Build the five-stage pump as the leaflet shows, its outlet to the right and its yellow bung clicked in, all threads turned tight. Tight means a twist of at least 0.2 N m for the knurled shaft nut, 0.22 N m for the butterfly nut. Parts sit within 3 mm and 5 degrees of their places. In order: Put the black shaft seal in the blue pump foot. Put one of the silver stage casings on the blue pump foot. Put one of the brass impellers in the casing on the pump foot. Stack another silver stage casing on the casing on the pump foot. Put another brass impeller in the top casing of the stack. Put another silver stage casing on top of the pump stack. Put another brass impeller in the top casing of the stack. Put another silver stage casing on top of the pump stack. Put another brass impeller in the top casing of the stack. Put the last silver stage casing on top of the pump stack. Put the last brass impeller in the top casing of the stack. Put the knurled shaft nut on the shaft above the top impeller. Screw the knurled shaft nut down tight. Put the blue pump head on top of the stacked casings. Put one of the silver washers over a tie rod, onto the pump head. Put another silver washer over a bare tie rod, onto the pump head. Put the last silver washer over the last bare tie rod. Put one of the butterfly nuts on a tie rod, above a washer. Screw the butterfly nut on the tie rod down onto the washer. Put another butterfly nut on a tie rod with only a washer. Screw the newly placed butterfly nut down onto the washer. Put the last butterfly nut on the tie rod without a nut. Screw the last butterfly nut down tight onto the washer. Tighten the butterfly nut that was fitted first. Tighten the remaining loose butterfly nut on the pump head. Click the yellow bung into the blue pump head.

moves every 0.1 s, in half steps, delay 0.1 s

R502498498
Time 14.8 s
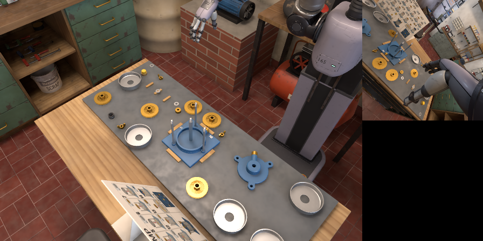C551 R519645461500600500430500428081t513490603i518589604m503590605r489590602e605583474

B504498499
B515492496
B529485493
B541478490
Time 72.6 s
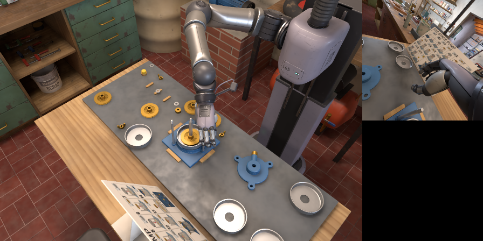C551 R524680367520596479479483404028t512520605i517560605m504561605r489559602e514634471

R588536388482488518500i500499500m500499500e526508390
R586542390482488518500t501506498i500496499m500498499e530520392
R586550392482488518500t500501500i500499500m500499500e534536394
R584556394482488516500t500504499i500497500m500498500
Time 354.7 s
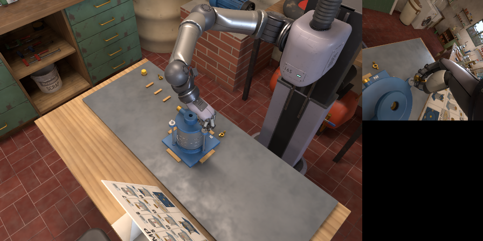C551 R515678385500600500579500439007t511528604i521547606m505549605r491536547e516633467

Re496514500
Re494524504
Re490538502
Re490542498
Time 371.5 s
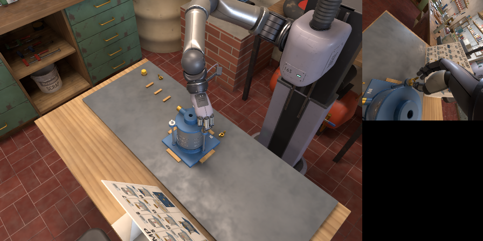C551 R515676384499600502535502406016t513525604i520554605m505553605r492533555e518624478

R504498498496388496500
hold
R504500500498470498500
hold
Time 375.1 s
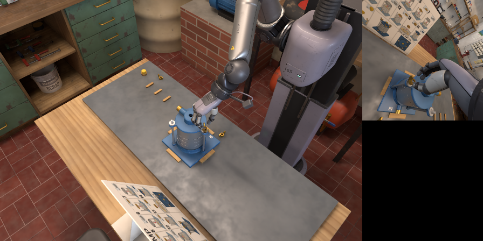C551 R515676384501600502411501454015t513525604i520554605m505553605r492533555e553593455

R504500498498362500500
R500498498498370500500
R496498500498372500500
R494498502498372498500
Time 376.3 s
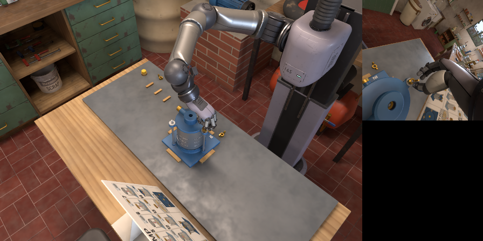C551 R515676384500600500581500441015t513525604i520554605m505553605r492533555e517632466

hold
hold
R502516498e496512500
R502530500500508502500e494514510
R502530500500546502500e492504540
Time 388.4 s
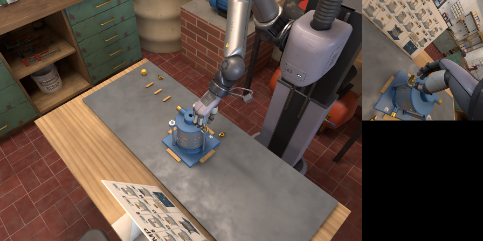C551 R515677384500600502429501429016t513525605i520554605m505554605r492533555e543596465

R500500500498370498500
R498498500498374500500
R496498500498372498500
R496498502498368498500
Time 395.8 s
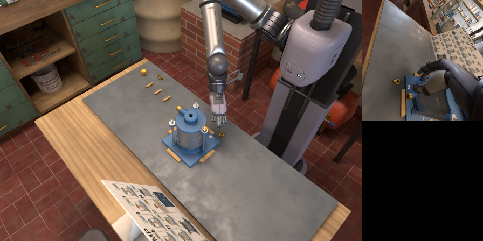C551 R530698403500600501507501400025t513520605i520559605m505558606r492533555e524614488

R512560514498440500500
R510536508498462500500
hold
R504506502
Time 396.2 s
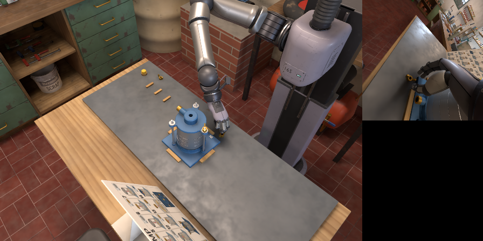C551 R532709406500600500541500409025t513520605i520559605m505558606r492533555e517631492

hold
R502500500500498502500
hold
hold
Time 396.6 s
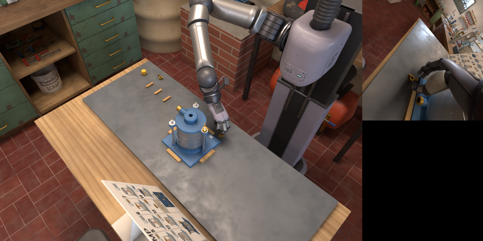C551 R532710406500600499544499410025t513520605i520559605m505558606r492533555e516633492

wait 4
R502500498
hold
hold
R508512492502502500500
R512526486
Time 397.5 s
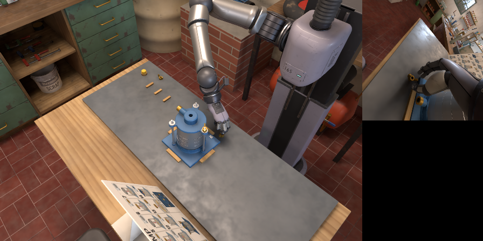C551 R532710406500600500544500410025t513520605i520559605m505558606r492533555e516633491

R514536482
R512538484
R508534490
R506530496
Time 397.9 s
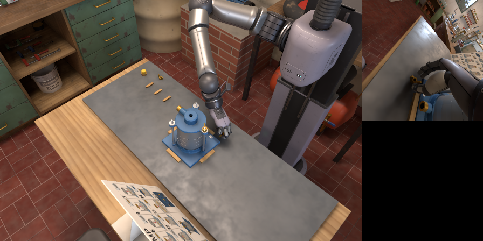C551 R534716404500600501543501410025t513520605i520559605m505558606r492533555e515633486

R504520498
R504512498500500500500
hold
hold
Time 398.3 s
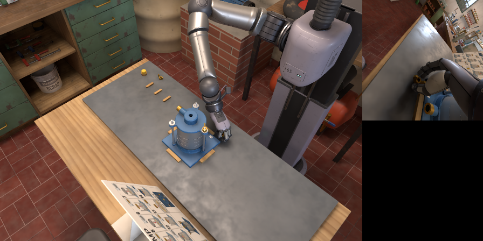C551 R534719403500600500543500410025t513520605i520559605m505558606r492533555e515634484

hold
Rt500505500i500496500m500495500
Rt500506500
Ri500495500m500494500
Rt500505500i500495500m500494500
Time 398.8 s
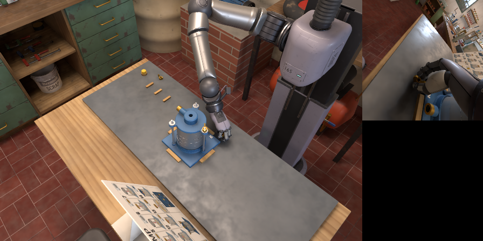C551 R534719403500600500543500410017t513525605i520555605m505554606r492533555e515634484

Rt500505500i500495500m500494500
Rt500505500i500495500m500494500
Rt500500499i500495500m500500499
Rt500504498i500499499m500498498
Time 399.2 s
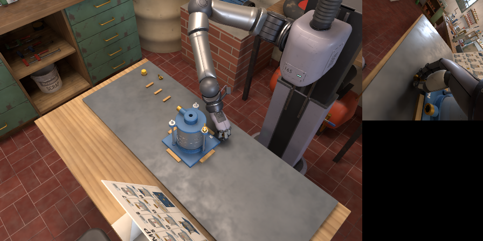C551 R534718403500600500543500410010t513527605i520550606m505549606r492533555e515634484

Rt501510497i499497499m500495498r500501499
Rt501515496i499496498m500493498r500500497
Rt501511497i499496499m500494498
Rr500500498
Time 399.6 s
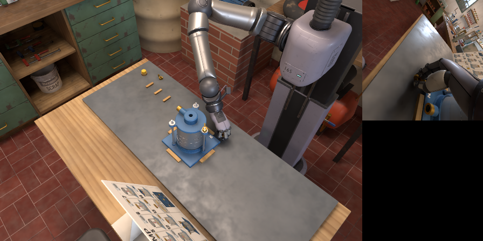C551 R534719403500600500543500410008t513529604i520550605m505549606r492534553e515634484

Ri499495498r500500498
Rt500511497r500500498
Rr500500498
Rt500511496r500500498
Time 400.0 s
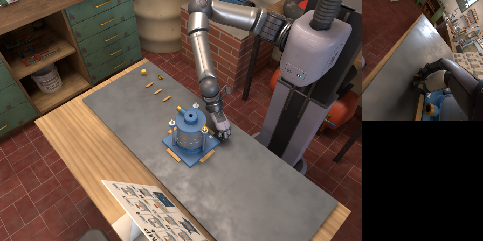C551 R534719403500600500543500410008t513529605i520550605m505549606r492534551e515634484

Rt500512496r500501498
R502496500m500494497r500501498
R502482500
R500464500500498500500m499493497r500501499
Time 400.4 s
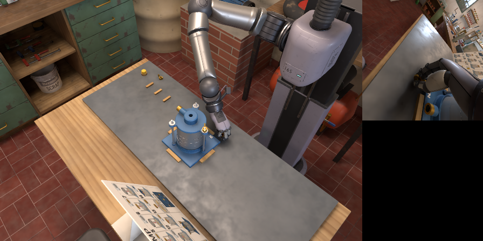C551 R534718403500600500543500410008t513529604i520550605m506549606r492535548e515634484

R500434500500494500500t501513496r500501499
R496410500500490500500i499494498e508490540
R490390502500488500500e510490546
R480378506500486500500
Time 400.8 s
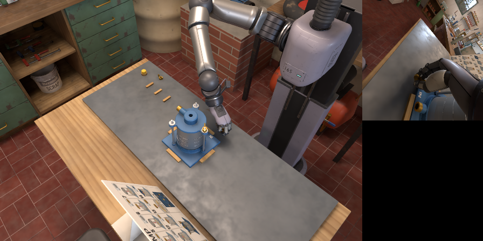C551 R533706403500600500547500412008t513529604i520550605m504549606r492536547e516632490

R464376512500484500500t500513495
R450380518500484498500m500492496
R432390524500482500500
R420402528500484498500
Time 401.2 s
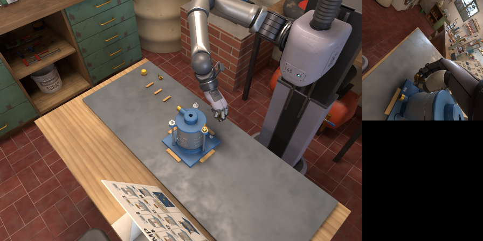C551 R526688406500600500554500416007t513529604i520550605m505549605r492536547e518630496

R412418530500482500500
R412436530502484500500
R428468524502484500500
R450496518502488500500
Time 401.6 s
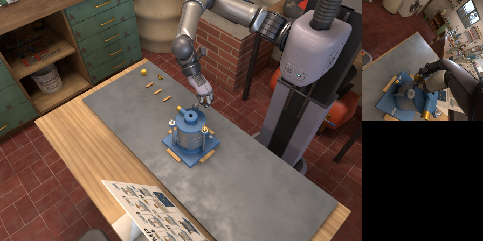C551 R514677410500600500561500421007t513529604i520550605m505549605r492536547e519630497

R474510510
R488508504500496500500
hold
hold
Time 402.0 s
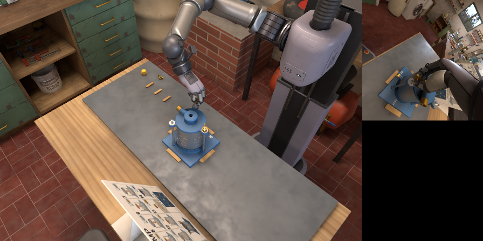C551 R508678412501600500564500424007t513529604i520550605m505549605r492536547e518631496

hold
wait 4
Re498510502
Re494522502
Re492532504
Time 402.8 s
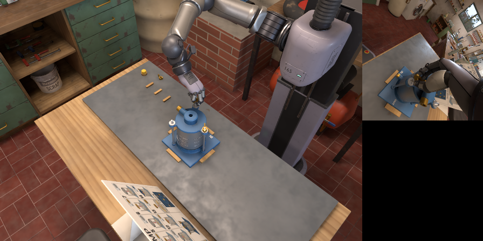C551 R508678412501600500565500424007t513529604i520550605m505549605r492536547e518632496

Re492536506
Re492536504
hold
hold
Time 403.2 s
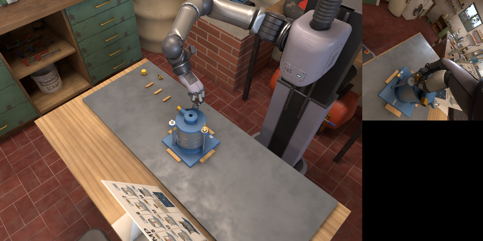C551 R508678412501600500565500424007t513529604i520550605m505549605r492536547e517636497

hold
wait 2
R504506502
R504512502500500502500
R504516504
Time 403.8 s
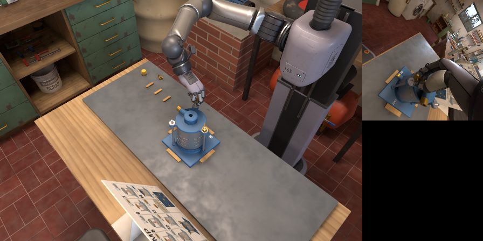C551 R508678412501600500565500424007t513529604i520550605m505549605r492536547e516638497

R502516502
hold
hold
hold
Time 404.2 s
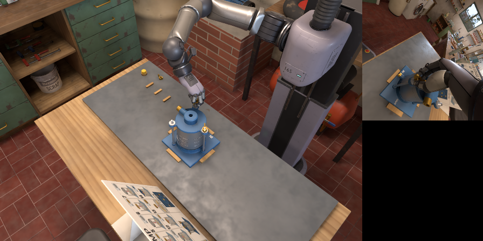C551 R508681413500600500565500424007t513529604i520550605m505549605r492536547e516639497

hold
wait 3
R504502498
R504506498t499513496i499493498m500493497
hold
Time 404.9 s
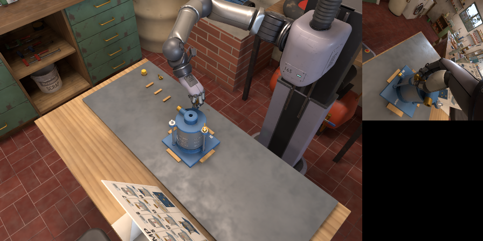C551 R509681413500600500565500424007t513529604i520550605m505549605r492536547e516639497

R502504500
hold
hold
R502500500500542500500
R502500500500584500500
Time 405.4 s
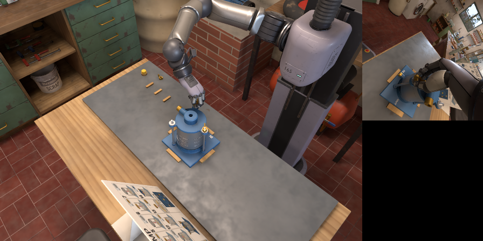C551 R509682413500600500564500423007t512529605i520549605m505549605r492536547e516639498

R502500500500620500500
R502500500498634500500e526504564
R502500498498636500500
R502500498496636500500
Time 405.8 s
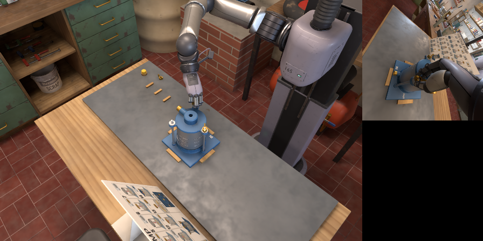C551 R509682413500600502509502400007t511530604i520549605m505550606r492536547e520638506

R500500498496636502500t503513495m500491496
R500500498496640502500e494468468
R500500498498642502500
R500498498498642502500
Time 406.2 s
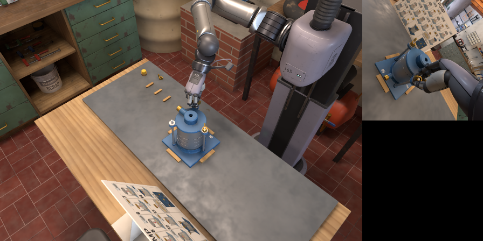C551 R509682413501600502440502420007t511530604i520549605m505550606r492536547e521636507

R500498500498642504500
R500498500498642504500e492444380
R500498500500642504500
R500500500500642504500t502509498i498496499m500494498
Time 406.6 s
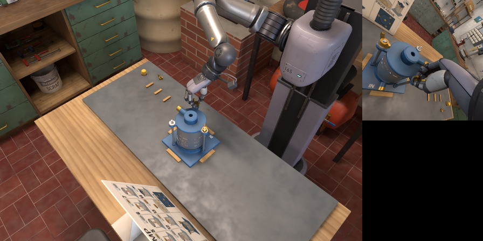C551 R509682412501600500401501485007t512529604i520549605m505550605r492536547e519627493

R502500500502640502500t503510497e520452376
R502500500502636502500t503512496i499496498e538440382
R502498500502602502500t503514496
R502498500500562504500t503515495i499495498m499493497
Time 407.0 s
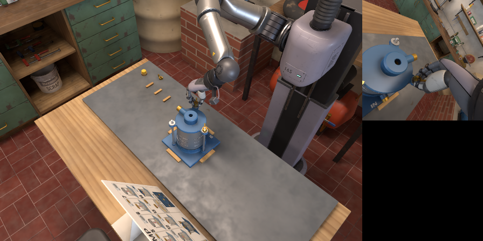C551 R509682412501600500417501556008t512528604i520548605m506549605r492536547e521619474

hold
Rt503512496m499494497
Rt503513496
Rt503515495m500493497
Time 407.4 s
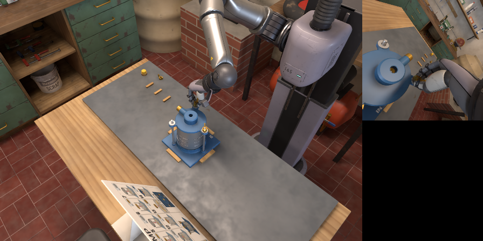C551 R509682412500600500429500570008t513528604i519549605m505549605r492536547e524616467

Rt502512496i499496498m500495497e504492498
Rt501505499i500498499m500498499
Rt500499500i500501500m500501500e508486496
Rt500498500i500502500m500502500
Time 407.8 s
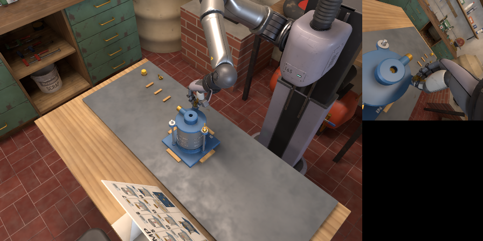C551 R509682412499600500429500570009t513528605i520549605m505549605r492536547e524615467

Rt500497500i500503500m500503500
hold
hold
Rm500502500r500500501
Rr500499504
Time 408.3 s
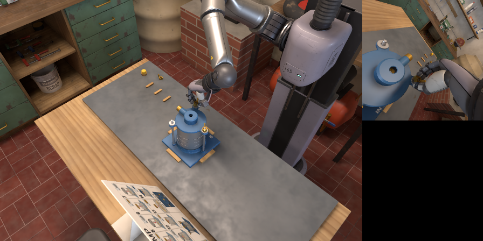C551 R509682413500600500429500570015t513524605i520552605m505552605r492536547e525614467

R502494500i500501501r500498505
R502490500r500498505e510488498
R504474498r500499504e516480502
R504458496500494500500r500500503e524466504
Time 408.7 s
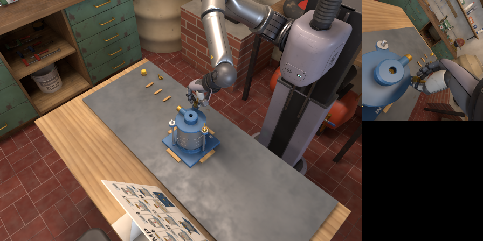C551 R508681413500600500429500570016t513524605i520553606m505554605r492534553e525613467

R504460496500460500500t500501500e524462528
R504472498500416500500e512472562
R504488500500378500500e498492596
R504494502500360500500e486516620
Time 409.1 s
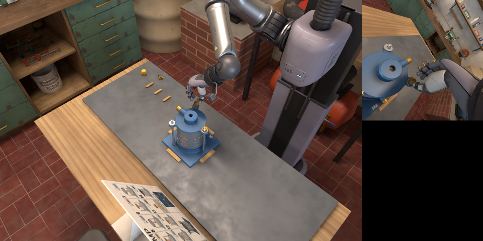C551 R509676412500600500414500551016t513525605i520553606m505554605r492534555e528608470

R504498500500352500500
R504498500500352500500
R504498498500350502500e482578634
R504498498500350502500
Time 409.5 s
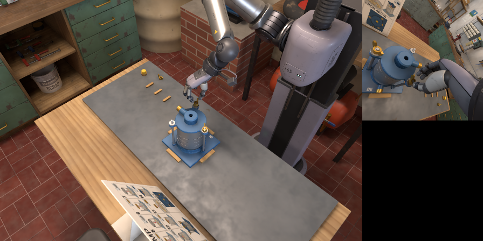C551 R509676412501600500403501474015t513525605i520553606m505554605r492534555e526612489

R502498500500354502500
R502498500498358502500
R500496498498362502500
R500498498498364502500e486552514
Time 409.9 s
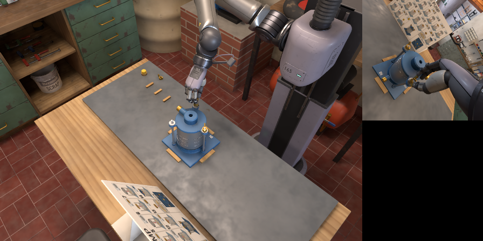C551 R509676413501600501451502413015t513525605i520553606m505554605r492534555e524625506

R498498498498362500500
R498498498498358500500
R500496496496376500500
R504496494494416500500
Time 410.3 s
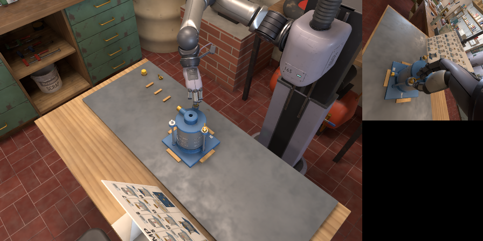C551 R509676413500600503522503403015t513525605i520553606m505554605r492534555e522631506

hold
hold
hold
hold
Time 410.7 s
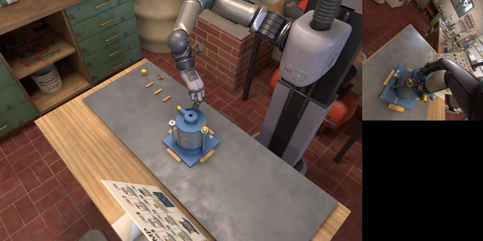C551 R509676412500600500548500412015t513525605i520553606m505554605r492534555e519632501

hold
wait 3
R502516500502500500500
R500530500502508498500
R500530500502544498500
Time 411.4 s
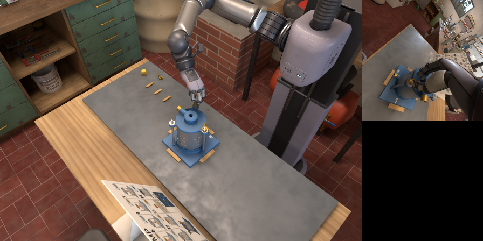C551 R509677412500600500548500412015t513525605i520553606m505554605r492534555e519632501

R500518500500586500500e516504544
R502504500500616502500e524490550
R504500500498626502500
R504498498498628500500
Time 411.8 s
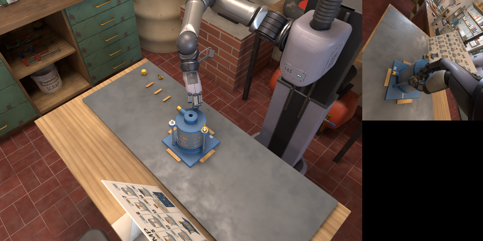C551 R508680412500600502506502400016t513525605i520553606m505556606r492534555e521632506

R502498498498628500500m500497500
R502498498498632502500m500496499
R500496498498638502500
R500496498498642504500e514416406
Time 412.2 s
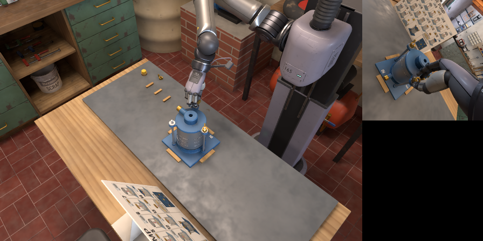C551 R509680412501600502441503420017t513525605i520553606m506556606r492534555e524624506

R500496498498646504500m500495499
R502496498498648504500m500495498
R502496500498648504500m499495498
R502496500500648504500
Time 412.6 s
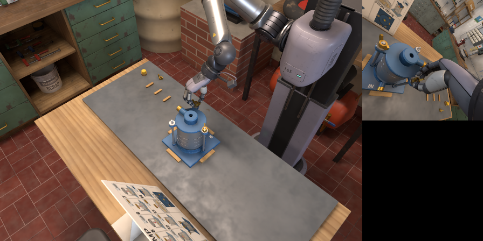C551 R508680412502600501401502485016t513525605i520553606m506554606r492534555e527611490

R504498500502646504500
R504498498502646504500e518496380
R506498498502646504500
R506490498500626502500t500500499
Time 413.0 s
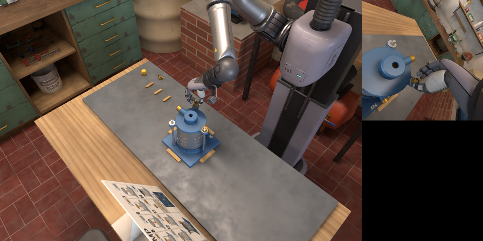C551 R508680412501600500421500561016t512525605i520553606m505553605r492534555e531606469

R506474498500584502500
R506466498500522500500
R506472500500452500500
R506482500500398500500e504476564
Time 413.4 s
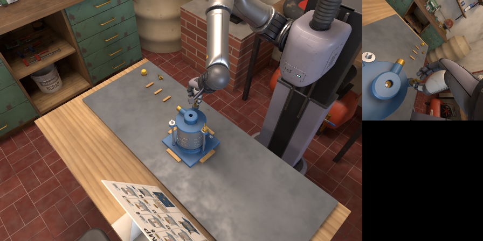C551 R508677412500600500452500588015t512525604i520553606m505552605r492534555e532607460

R502492500500366500500t500500501m500501500e494482592
R502496500500352500500m500503501e486496612
R502498500500348500500
R504498500500348500500e476534640
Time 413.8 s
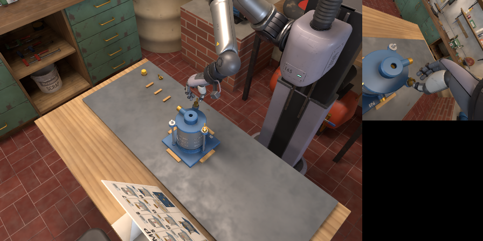C551 R508676412501600501404501527016t512525605i520553606m505553605r492534555e531604476

R506498498498348500500
R506498498498348500500
R504498498498350500500e474590628
R504498498498354502500
